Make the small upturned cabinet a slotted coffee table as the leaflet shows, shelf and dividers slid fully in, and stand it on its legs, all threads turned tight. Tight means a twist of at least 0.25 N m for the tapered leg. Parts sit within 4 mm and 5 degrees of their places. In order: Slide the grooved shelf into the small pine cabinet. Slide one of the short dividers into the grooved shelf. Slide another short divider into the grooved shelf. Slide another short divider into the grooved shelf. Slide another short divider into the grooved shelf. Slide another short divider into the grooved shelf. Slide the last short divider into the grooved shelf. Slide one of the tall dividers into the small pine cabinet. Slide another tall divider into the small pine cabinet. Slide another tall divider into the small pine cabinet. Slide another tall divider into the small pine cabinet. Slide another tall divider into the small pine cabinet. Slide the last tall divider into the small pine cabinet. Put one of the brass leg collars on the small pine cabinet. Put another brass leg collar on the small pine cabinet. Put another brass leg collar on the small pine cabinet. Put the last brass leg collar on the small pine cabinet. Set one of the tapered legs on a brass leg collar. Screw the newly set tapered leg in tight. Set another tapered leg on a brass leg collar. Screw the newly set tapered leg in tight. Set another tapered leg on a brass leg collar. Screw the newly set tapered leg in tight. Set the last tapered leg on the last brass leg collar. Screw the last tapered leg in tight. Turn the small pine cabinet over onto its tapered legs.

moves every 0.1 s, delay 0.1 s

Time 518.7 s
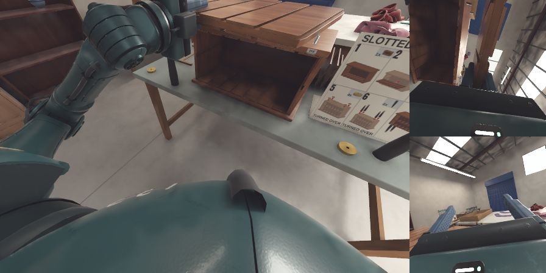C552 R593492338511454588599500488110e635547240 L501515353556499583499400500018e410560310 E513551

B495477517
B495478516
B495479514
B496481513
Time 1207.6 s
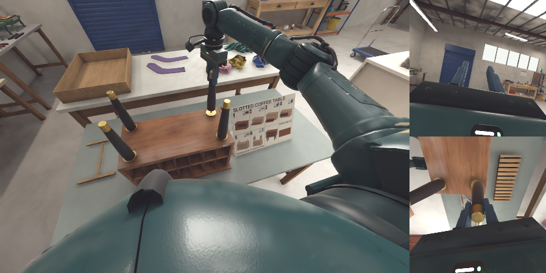C552 R509579384500600501450499586027e559538330 L403488331482454587598500520042e368541229 E483552

R498502497
R499503498
R500505499
R500505500
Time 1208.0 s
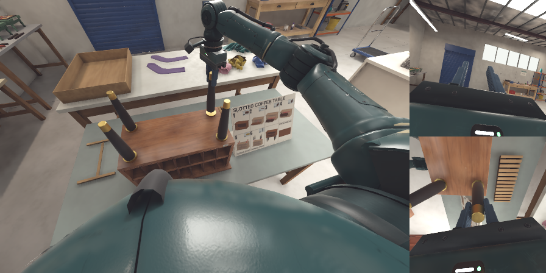C552 R509580383500600501450499586027e560539330 L403488331482454587598500520042e368541229 E483552

R500505500
R499504500
R500500500
hold
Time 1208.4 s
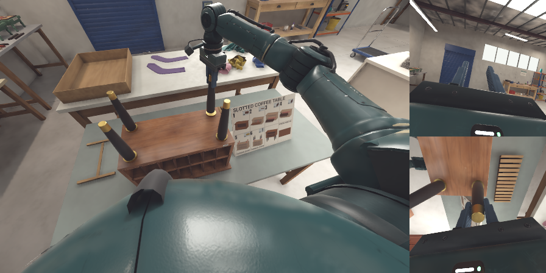C552 R509581383500600501450499586027e560539330 L403488331482454587598500520042e368541229 E483552

hold
hold
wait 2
R499498500
R499496500
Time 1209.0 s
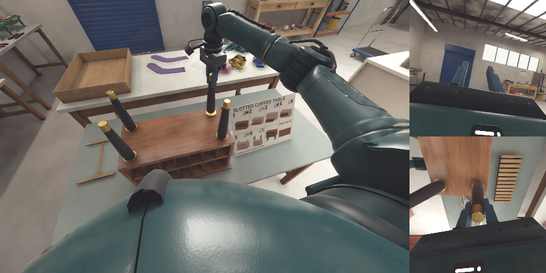C552 R509581383500600501450499586027e560539330 L403488331482454587598500520042e368541229 E483552

hold
R500498500
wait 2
R500497500
R500494500
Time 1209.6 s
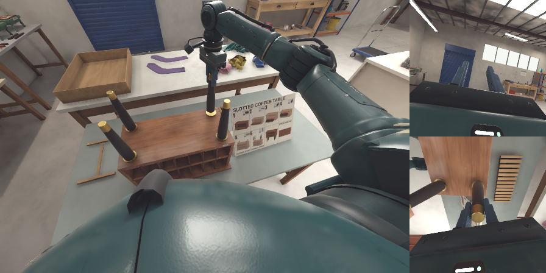C552 R509580383500600501450499586027e560539330 L403488331482454587598500520042e368541229 E483552

R500495500
R500497500
hold
hold
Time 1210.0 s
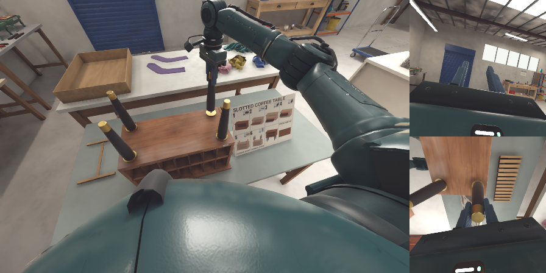C552 R509578383500600501450499586027e559538330 L403488331482454587598500520042e368541229 E483552

hold
R501501500
R502502501
R504503502
R504503502
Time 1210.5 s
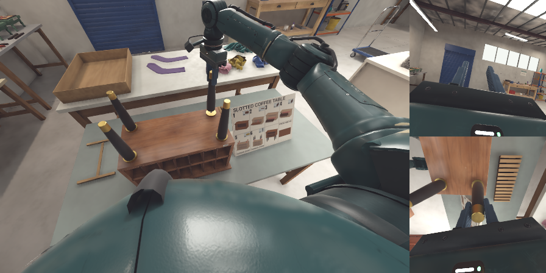C552 R509579384500600501450499586027e560538330 L403488331482454587598500520042e368541229 E483552

R503503502
R502503501
R501504500
R500505500
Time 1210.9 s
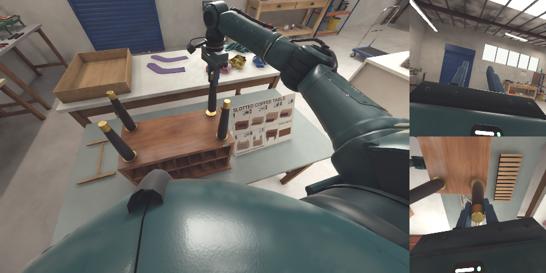C552 R511581384500600501450499586027e560539330 L403488331482454587598500520042e368541229 E483552

R499505500
R500500500
hold
hold
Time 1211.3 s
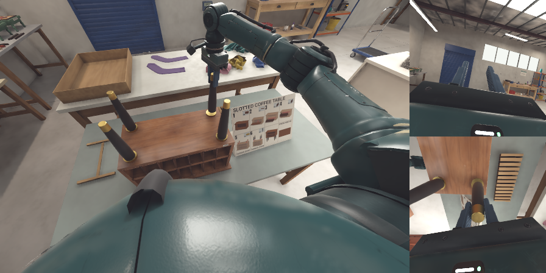C552 R511581384500600501450499586027e560539329 L403488331482454587598500520042e368541229 E483552

hold
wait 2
R499498500
R499496500
hold
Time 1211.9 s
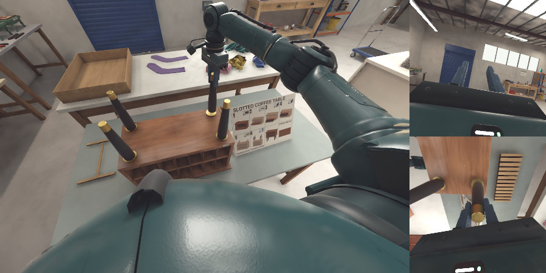C552 R510581384500600501450499586027e560539330 L403488331482454587598500520042e368541229 E483552

R500498500
hold
hold
R500498500
R500496500
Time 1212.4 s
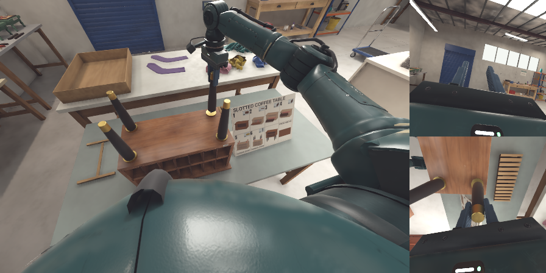C552 R510580384500600501450499586027e560539330 L403488331482454587598500520042e368541229 E483552

hold
R500498499
hold
hold
hold
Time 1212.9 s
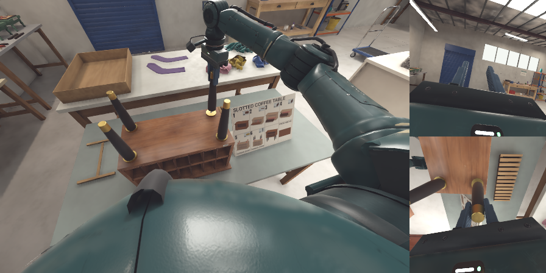C552 R510579384500600501450499586027e560538330 L403488331482454587598500520042e368541229 E483552

R500500499
R500501498
R500503497
R499504497
R499504498
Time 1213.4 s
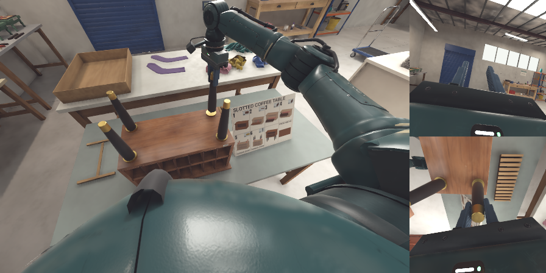C552 R510580383500600501450499586027e561539329 L403488331482454587598500520042e368541229 E483552

R500504499
R500505500
R500506500
R500500500
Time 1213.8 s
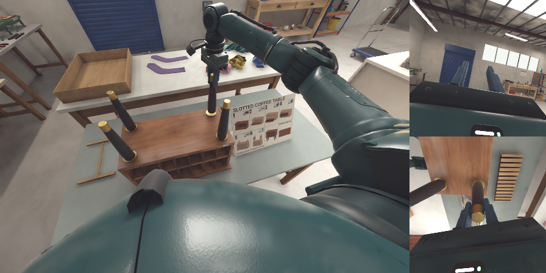C552 R510581383500600501450499586027e561540330 L403488331482454587598500520042e368541230 E483552

hold
hold
hold
hold
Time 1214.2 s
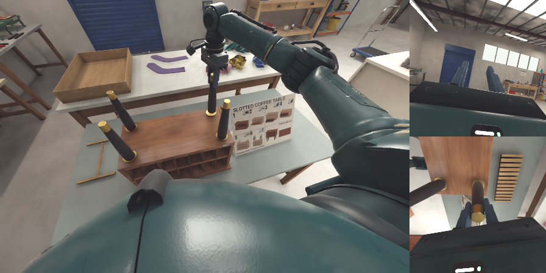C552 R510581383500600501450499586027e561540329 L403488331482454587598500520042e368541229 E483552

hold
R500498500
R500496500
hold
hold
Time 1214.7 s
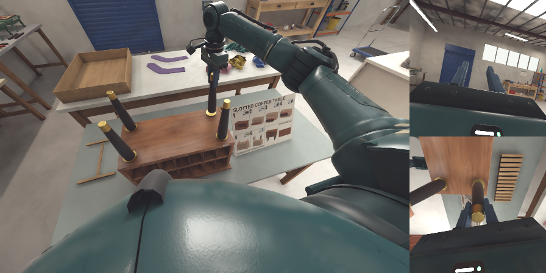C552 R510580383500600501450499586027e561539329 L403488331482454587598500520042e368541229 E483552

hold
R500497500
R500496500
R499496500
hold
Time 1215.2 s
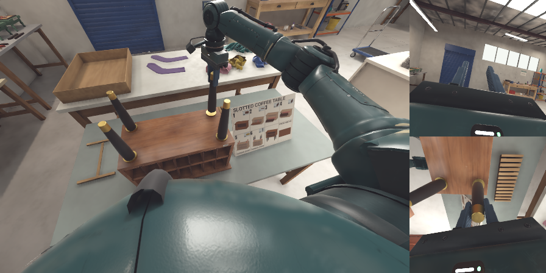C552 R510579383500600501450499586027e561539330 L403488331482454587598500520042e368541229 E483552

hold
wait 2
R499500502
R497501504
R497501504
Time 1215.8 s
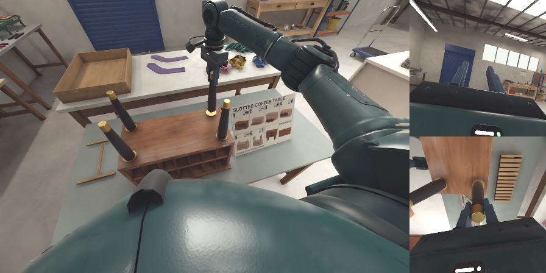C552 R510579383500600501450499586027e559539330 L403488331482454587598500520042e368541229 E483552

R498502503
R499503501
R500505500
R501505500
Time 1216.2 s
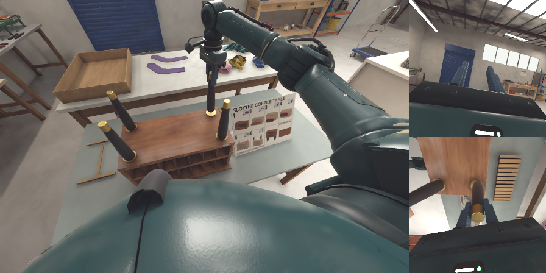C552 R509581384500600501450499586027e559539330 L403488331482454587598500520042e368541229 E483552

R500504500
R500505500
R500500500
hold
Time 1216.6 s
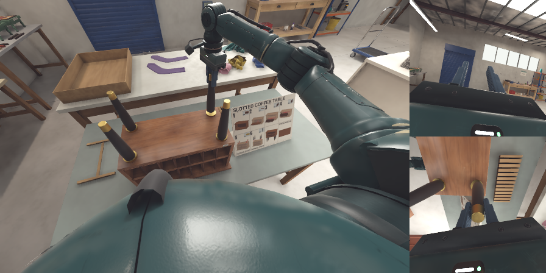C552 R509581385500600501450499586027e559540330 L403488331482454587598500520042e368541229 E483552

hold
hold
hold
hold
R500498500
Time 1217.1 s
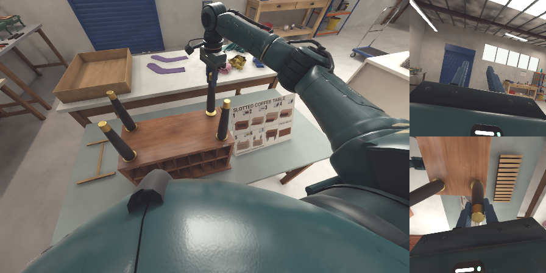C552 R509581384500600501450499586027e559539330 L403488331482454587598500520042e368541229 E483552

R500496500
hold
hold
hold
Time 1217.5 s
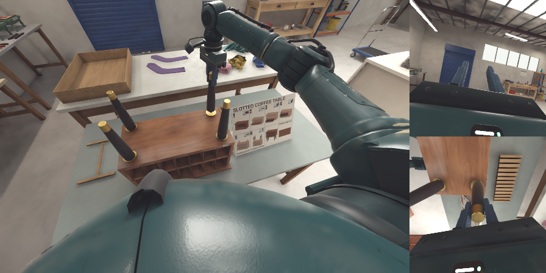C552 R509580384500600501450499586027e559539330 L403488331482454587598500520042e368541229 E483552

R500497500
R500495501501500500500
R500495501
hold
hold
